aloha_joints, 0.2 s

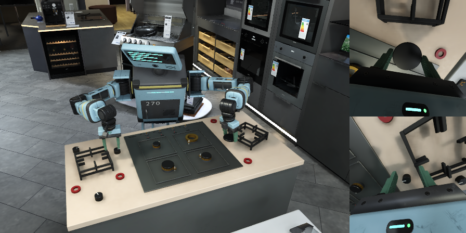R joints 117 46 -77 92 -90 102 38, 552 -280 963, -1 0 -100, 13 -99 0, 57. L joints 138 57 -105 98 -85 99 -24, 508 378 962, -8 18 -98, 89 45 1, 75. Torso joints 377. Base. Camera 1756 -49 1812, -87 8 -49, 9 100 0
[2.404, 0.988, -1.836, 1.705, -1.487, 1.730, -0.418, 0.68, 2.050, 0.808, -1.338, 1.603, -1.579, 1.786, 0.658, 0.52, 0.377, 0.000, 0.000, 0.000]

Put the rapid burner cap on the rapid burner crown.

[2.401, 0.945, -1.821, 1.814, -1.406, 1.734, -0.098, 0.58, 2.058, 0.852, -1.340, 1.493, -1.610, 1.787, 0.431, 0.52, 0.378, 0.000, 0.000, 0.000]
